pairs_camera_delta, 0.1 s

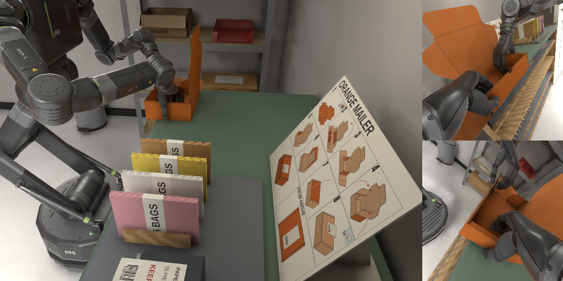R -153 -100 1089, -1 84 54, 12 -54 84, 49, tips 15 13 124, 21 76 125, 5 80 125, -12 81 122, -27 83 110. L -206 -222 1221, 3 99 14, -75 -7 66, 7, tips 18 -40 121, 19 -62 124, 4 -60 122, -12 -64 122, -28 -66 109. Base. Camera 1370, 1 -83 -56

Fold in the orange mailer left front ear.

R: position x=-2 y=+10 z=+4 rotation rx=-1.3 ry=-0.3 rz=+0.2 grip=+5 thumb thumb_x=+0 thumb_y=+1 thumb_z=+0 index index_x=+1 index_y=+5 index_z=+1 middle middle_x=+0 middle_y=+5 middle_z=+1 ring ring_x=+0 ring_y=-1 ring_z=+0 little little_x=+0 little_y=-1 little_z=+0 | L: position x=+1 y=+1 z=-1 rotation rx=+0.0 ry=-2.1 rz=-1.2 grip=-7 thumb thumb_x=-2 thumb_y=-4 thumb_z=-1 index index_x=+1 index_y=+3 index_z=-1 middle middle_x=+0 middle_y=+0 middle_z=+0 ring ring_x=+0 ring_y=+0 ring_z=+0 little little_x=+0 little_y=+0 little_z=+0 | base forward=+0 left=+0 turn_left=+0.0
